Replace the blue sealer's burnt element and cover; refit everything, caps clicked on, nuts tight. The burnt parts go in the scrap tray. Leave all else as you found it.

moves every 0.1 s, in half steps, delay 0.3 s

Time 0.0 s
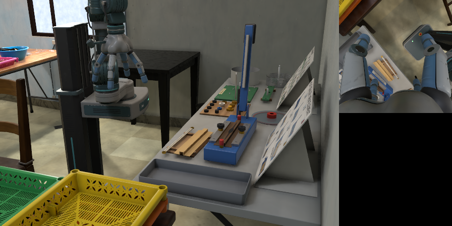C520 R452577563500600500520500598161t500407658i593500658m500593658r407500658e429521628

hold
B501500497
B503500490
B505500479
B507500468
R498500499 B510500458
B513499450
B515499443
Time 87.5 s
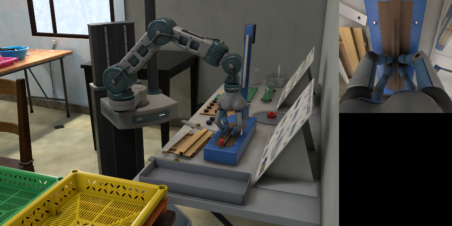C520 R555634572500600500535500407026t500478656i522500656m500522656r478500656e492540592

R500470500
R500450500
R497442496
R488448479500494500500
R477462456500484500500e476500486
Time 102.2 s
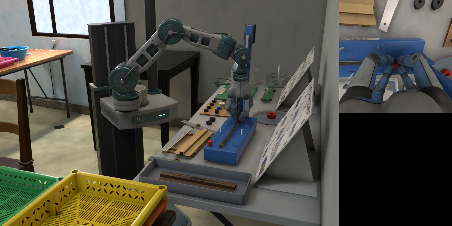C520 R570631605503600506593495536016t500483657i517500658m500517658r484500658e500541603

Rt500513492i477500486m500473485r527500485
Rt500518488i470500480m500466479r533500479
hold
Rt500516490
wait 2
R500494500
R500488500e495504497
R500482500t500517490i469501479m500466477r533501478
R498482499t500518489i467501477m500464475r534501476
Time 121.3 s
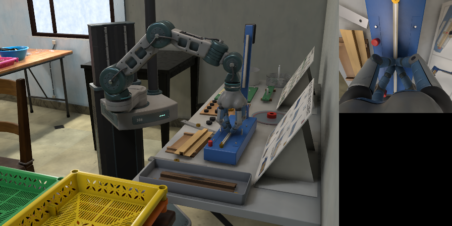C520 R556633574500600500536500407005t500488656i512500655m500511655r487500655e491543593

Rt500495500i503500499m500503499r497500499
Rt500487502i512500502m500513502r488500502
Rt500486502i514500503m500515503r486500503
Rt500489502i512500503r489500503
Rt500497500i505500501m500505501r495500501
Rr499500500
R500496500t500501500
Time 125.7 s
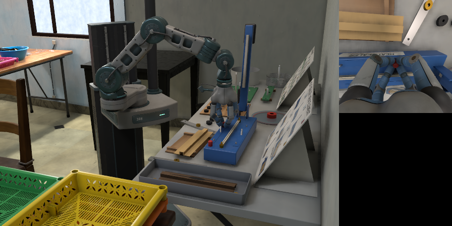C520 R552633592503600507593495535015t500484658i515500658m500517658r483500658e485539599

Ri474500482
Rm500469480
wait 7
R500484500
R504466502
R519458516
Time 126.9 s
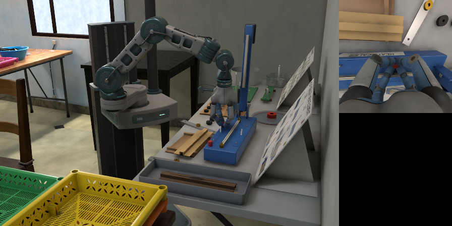C520 R552633592503600507593495535010t500487656i513500656m500515657r485500657e485539599

R541462530i475501483r530501480
R566478547
R576496555
R562510547t500520488i473501482m500467478r532501479
R539518529i474501482r532501479e540524510
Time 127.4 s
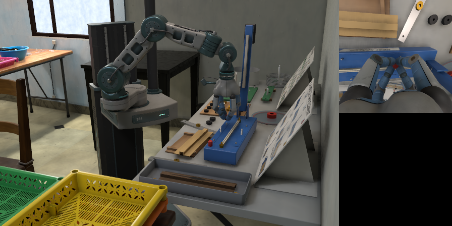C520 R558624596503600507593495535010t500487656i513500656m500515657r485500657e489538600

R518512513t500519489i475501483m500468479r531501480
Ri475501483r530501480
R500500500i475501483r530501480
Ri475501484r530501480
Ri476501484r530501480
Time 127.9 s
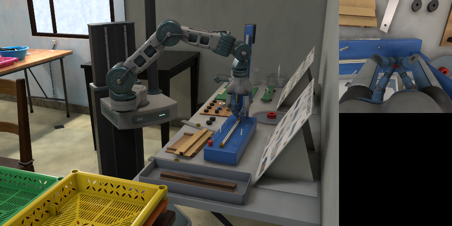C520 R570627605502600507593495535009t500487656i513500656m500515657r485500657e499543602

Ri476501484r530501480
Ri476501484r530501480
R501502498i476501484r530501480
R501508498i476501484r530501480
R501516498i476501484r530501480
R500522500i476502484r530501480
R500524500i476502484r530502480
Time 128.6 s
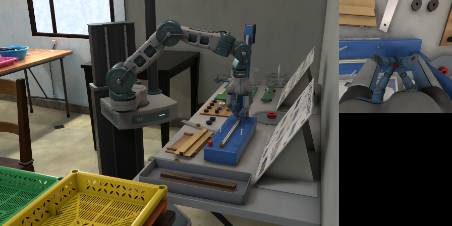C520 R570627605503600507593495535009t500487656i513500656m500515657r485500657e499543602

R500520500i476502484r530502480
Rt500520488i474502482m500467477r532502478
Rt500523486i470502479m500463473r535502475
Rt500525484i467502476m500460470r538502472
Rt500526482i466502474m500459467r539502469
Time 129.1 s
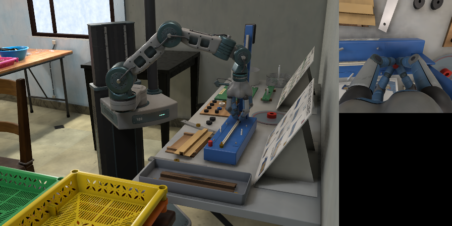C520 R570631605503600507593495536009t500487656i513500656m500515657r485500657e499544602

R503510499i466502474r539502469
R503502499t500526483i466502474m500459468r539502469
R503498499i466502475r539502470
R503496499i466502474r539502469
Ri466502474r539502469
R503496499i466502474m500459467r539502469
Ri466502475r539502469
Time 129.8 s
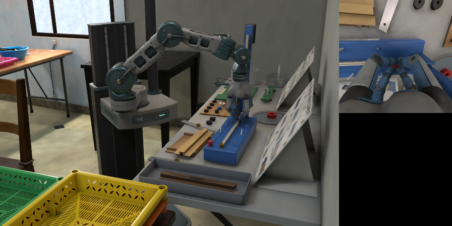C520 R570631605503600507593495536009t500488656i513500656m500515657r485500657e499544602

Ri466502475r539502469
Ri466502475r539502469
Rt500514492i482501489m500477486r522501487
Rt500499500i500500499m500499500r501500500
R503494499t500498500i502500500m500502500r498500500
Rt500496500i504500500m500504500r496500500
Rt500490500i510500500m500510499r490500499
R500500500t500488500i512500500r490500500
Rt500491500i508500500r493500500
Rt500497500m500502500
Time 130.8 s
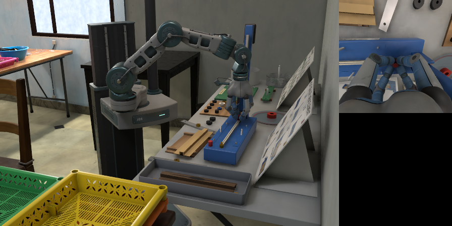C520 R570630605503600507593495535020t500481657i519500657m500520657r480500657e499544602

R500490500
R500470500i500500501
R492460489
R480464473
R465476448499500502500
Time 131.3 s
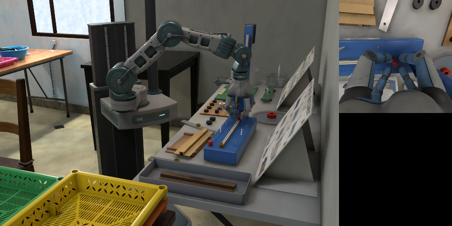C520 R570627605503600507593495535034t500473657i527500657m500526657r473500657e499543602

R452484424497500501500t500500501
R443488409497500501500
R439492405496500503500
R439498405496500503500
R440500408496500503500e459502474
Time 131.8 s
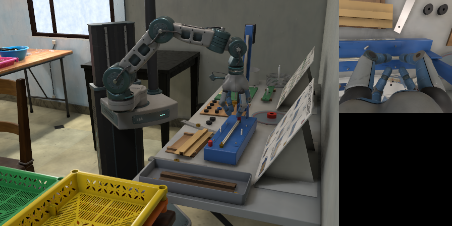C520 R560621590503600505593496535034t500473658i527500658m500526657r473500657e489538597

R439502405495500502500e461506475
R439504405e464506474
R441508408496500503500
R442514411496500503500
R454518428
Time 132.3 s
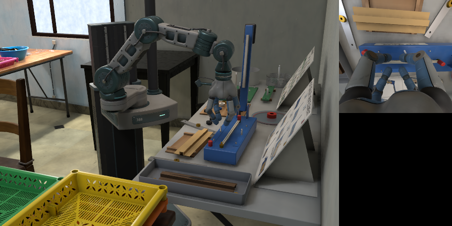C520 R544621564501600502593498536034t500473658i527500658m500526657r473500657e479538590

R468522452497500501500
R483520474
R495510491
hold
hold
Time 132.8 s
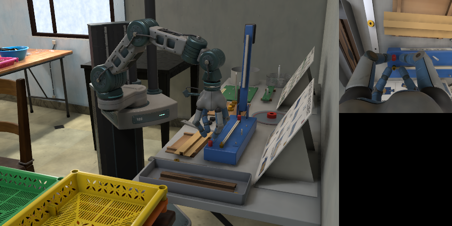C520 R533626548500600501593500536034t500473658i526500658m500526657r473500657e475540584

hold
hold
R500514500
R500530500
R500536500
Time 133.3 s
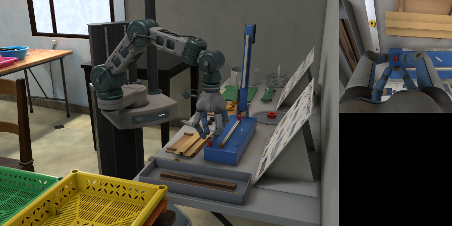C520 R533626547500600500593500536034t500473658i526500658m500526657r473500657e475540584

R500532500
R500520500
hold
hold
hold
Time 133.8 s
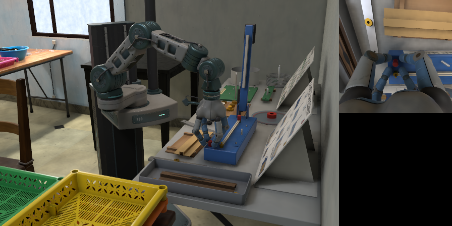C520 R533633547500600500593500536034t500473658i526500658m500526657r473500657e476542583

Rt500506500i494500500m500496501r504500501
Rr504500501
Rt500506500i494500500m500495500r505500500
Rt500506500i494500500m500494500r506500500
Rt500506500i494500500m500494500r506500500
Rt500506500i494500500m500494500r506500500
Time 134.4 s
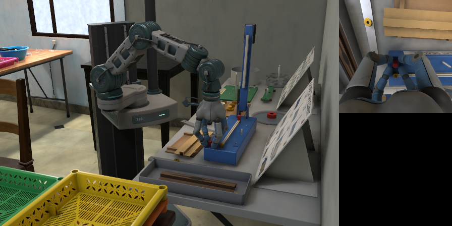C520 R533633547500600500593500536025t500479658i521500658m500523658r477500658e476542583

Rt500506500i494500500m500494500r506500500
Rt500501499i496500499m500499499r506500499
Rt500506497i491500496m500491496r508500496
Rt500517490i476500485m500475485r524500485
Rt500526483i463500472m500462473r536500473
